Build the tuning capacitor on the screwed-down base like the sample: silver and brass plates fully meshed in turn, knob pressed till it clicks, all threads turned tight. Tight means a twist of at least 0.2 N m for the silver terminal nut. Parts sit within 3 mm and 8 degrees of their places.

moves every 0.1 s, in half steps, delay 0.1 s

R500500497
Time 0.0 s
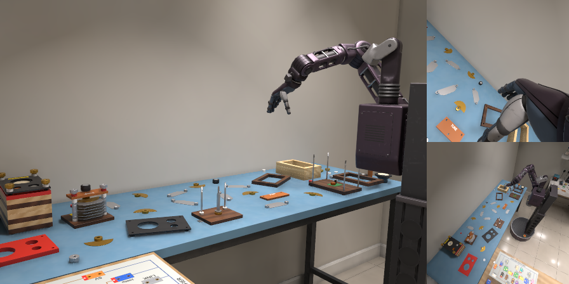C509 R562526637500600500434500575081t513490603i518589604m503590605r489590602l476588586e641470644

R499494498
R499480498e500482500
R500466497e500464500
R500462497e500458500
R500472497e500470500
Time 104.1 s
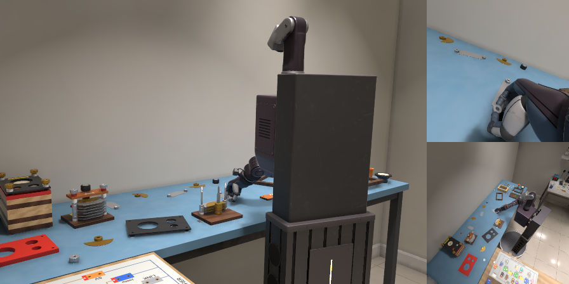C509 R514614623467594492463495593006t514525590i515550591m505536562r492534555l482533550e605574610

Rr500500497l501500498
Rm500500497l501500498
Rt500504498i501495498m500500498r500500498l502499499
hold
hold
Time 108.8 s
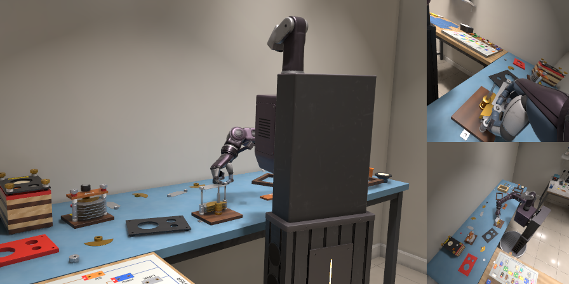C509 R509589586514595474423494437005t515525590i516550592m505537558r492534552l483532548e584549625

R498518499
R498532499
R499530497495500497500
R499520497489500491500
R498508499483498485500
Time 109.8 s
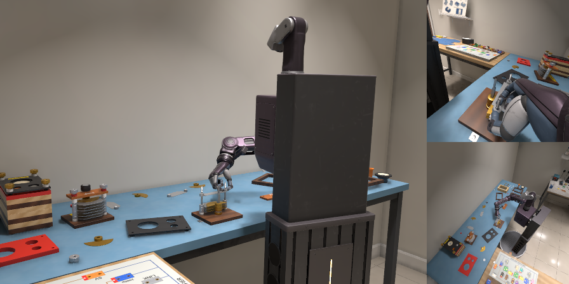C509 R509595586530584455423493437005t515525591i516550592m505537558r492534552l483532548e578554622

hold
hold
hold
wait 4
R501500498508500507500
R500498496518500513500
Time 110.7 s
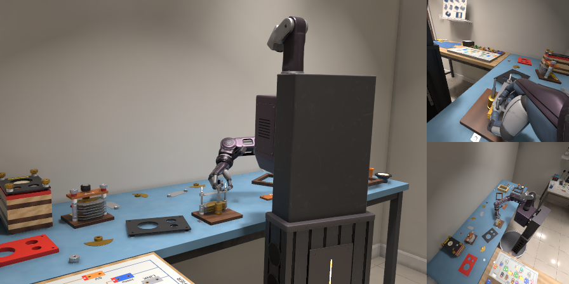C509 R509595586530584455423494437005t515525591i516550592m505537558r492534552l483532548e578554622

R500498496523500516500
R500500496520500517500
R500514496515500511500
R499526497510500506500
R499536497
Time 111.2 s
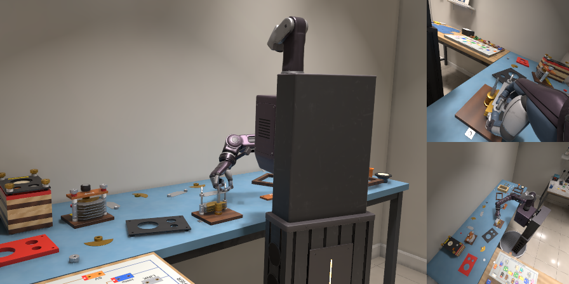C509 R509597586520593469423495436005t515525591i516550592m505537558r492534552l483532548e582553623

R499536497
R499524497
hold
hold
Rt500503499i500496498l500499501
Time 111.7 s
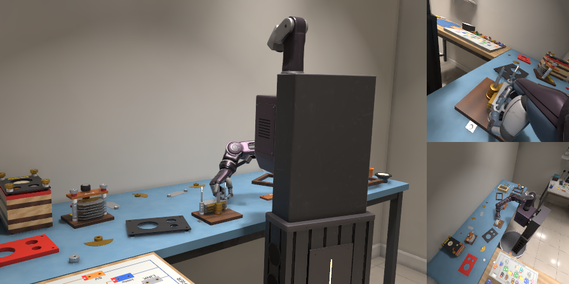C509 R509603586519594470424495436006t515525591i515550591m505537558r492534552l483531548e582556622

R499502497t500501500i500499500l500499500
Rt500499500i500501500l500501500
R499500497t500497500i500503500l500501500
R499498497t500494500i500505500
R498492499t499492500i499510500m500500502r500500502
R498470499t500496500i499508500m500500503l500501501
R498442499t499500500i499505500m500500504
R499410497t500502500i499501500r500500502e503448518
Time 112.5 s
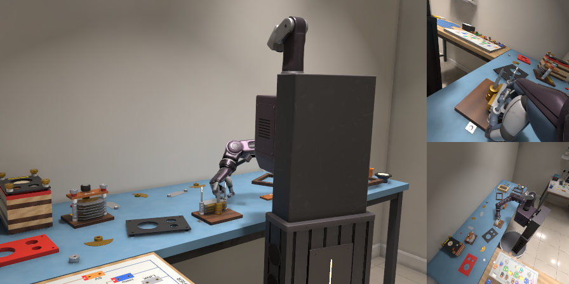C509 R509599586519594470423495436018t514518591i514559591m505536560r492534553l482532549e582553623

R501390498l500500501e498436520
R499402497l500500501e503446515
R499426497r500500501e501460510
R498462499
R498486499
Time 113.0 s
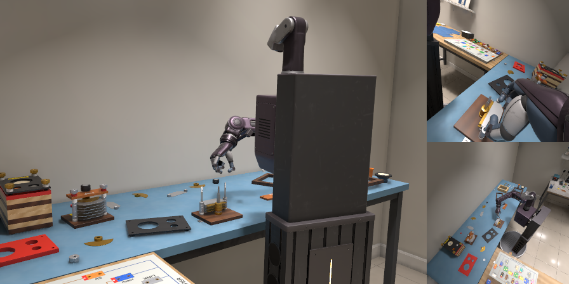C509 R509576586519594471423495436016t514519591i514560591m505536562r492534555l482532550e582540627

hold
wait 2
Rt500498503i500503505m500500504
Rt500490510i501512511m499504519
Rt500479513i502522513m499521536
Rt501475510i503522508m500541537
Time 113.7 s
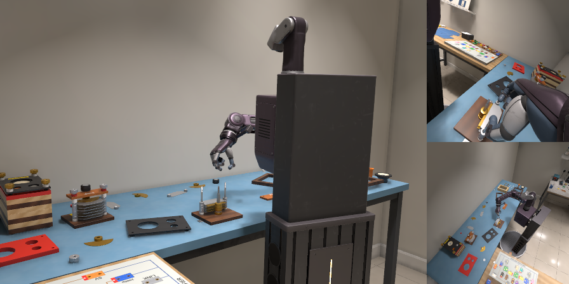C509 R509575586519594470424495436025t514514597i514567600m505537574r492534555l482532550e582540627

Rt499480504i505516502m501544525
Ri505508499m501533507
Rt498495499m501519501
hold
hold
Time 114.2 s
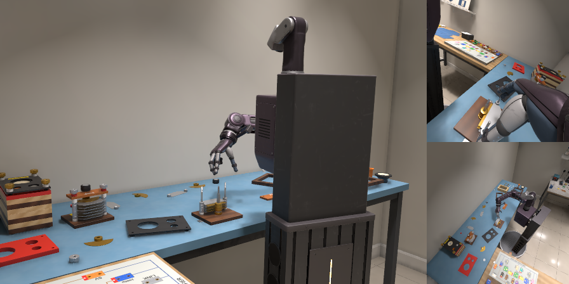C509 R509575586519594470424495436081t513490603i520588605m505587605r492534555l482532550e582540627

B501500507
B503500520
B505500535
B507500548
B508500559
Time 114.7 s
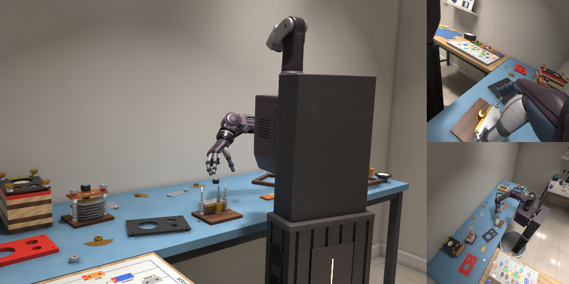C509 R504575583521594472428495431081t513489603i520588605m506590606r492534555l482532550e571540630

B509500568
B510501573
B511501573
B511501572
B510500567
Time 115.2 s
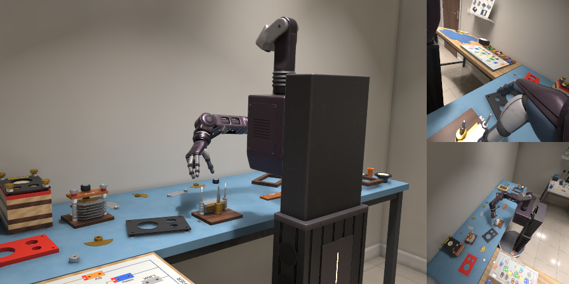C509 R487575572528594478448495414081t513489603i520588605m506590606r492534555l482532550e539540634

B508500559
B506500548
B505500534
B503500519
hold
